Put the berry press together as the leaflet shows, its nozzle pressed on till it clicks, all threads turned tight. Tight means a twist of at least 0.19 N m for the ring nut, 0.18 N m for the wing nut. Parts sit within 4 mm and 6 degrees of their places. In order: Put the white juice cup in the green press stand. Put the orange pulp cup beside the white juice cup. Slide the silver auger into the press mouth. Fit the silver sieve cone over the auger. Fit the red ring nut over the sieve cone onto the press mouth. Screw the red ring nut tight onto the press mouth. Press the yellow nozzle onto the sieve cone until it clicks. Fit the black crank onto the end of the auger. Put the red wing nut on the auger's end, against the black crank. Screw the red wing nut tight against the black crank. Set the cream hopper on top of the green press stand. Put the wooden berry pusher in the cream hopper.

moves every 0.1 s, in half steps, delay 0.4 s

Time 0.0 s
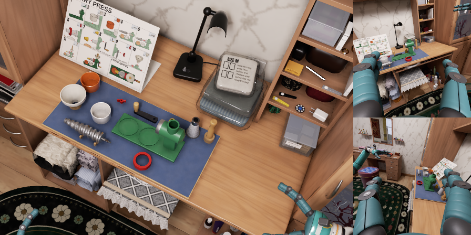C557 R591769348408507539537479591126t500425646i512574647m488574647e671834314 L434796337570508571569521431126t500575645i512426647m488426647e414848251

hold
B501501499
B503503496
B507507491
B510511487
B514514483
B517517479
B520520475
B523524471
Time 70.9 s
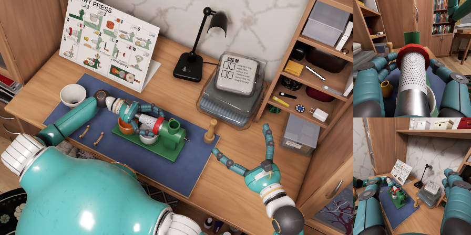C557 R561731382462507592590479538126t500425646i512574647m488574647e591795296 L507826451590501455458535416063t500543645i512463646m488462646e402834425

L500500498609500445500
L499500498609500447500
L499500498602500452500
L500500498588500457500
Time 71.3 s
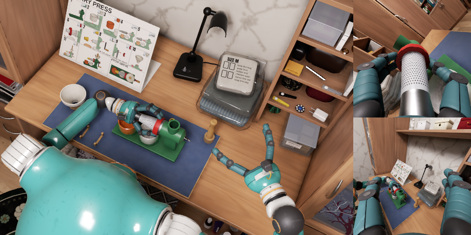C557 R561731382462507592590479538126t500425646i512574647m488574647e591795296 L507826451590501456485595472063t500543645i512463646m488462646e406837421

L500500498553500473500
L500500498521500490500
hold
hold
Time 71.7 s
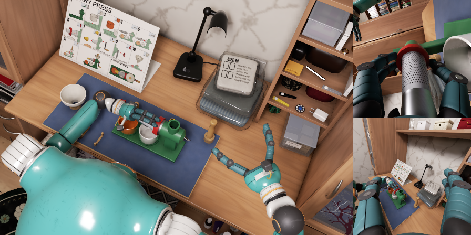C557 R561731382462507592590479538126t500425646i512574647m488574647e591795296 L507826451590501456520589542063t500543645i512463646m488462646e410838418

L500500500t500486499i500510499m500510499
L501502502t500495500i500503500m500504500
Lt500501500i500499500m500499500
Lt500502500i500498500m500498500
Lt500504500i500497500m500497500
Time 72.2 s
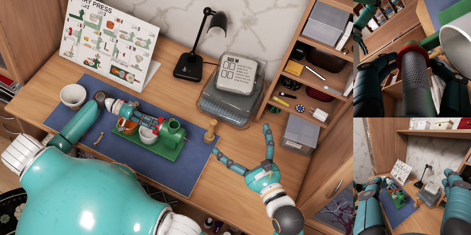C557 R561731382462507592590479538126t500425646i512574647m488574647e591795296 L507826451590501456524583550064t500543645i512463646m488462646e410839418

L500500500495500503500t500504500i500497500m500497500
L500500500470500514500t500503500i500497500m500497500e490496508
L500500500442500528500t500500499
L500500500419500539500t500499500i500497500m500497500
L500500500405500546500i500497500
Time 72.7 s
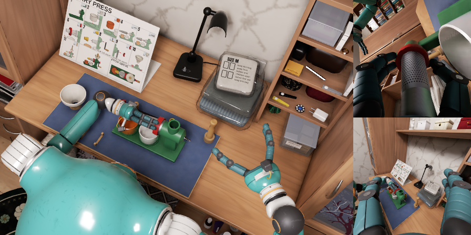C557 R561731382462507592590479538126t500425646i512574647m488574647e591795296 L507827451590501456524584549070t500546645i512459646m488459647e410839418

L500500500398500550500
L500500500398500550500
L500500500398500550500
L500500500398500550500
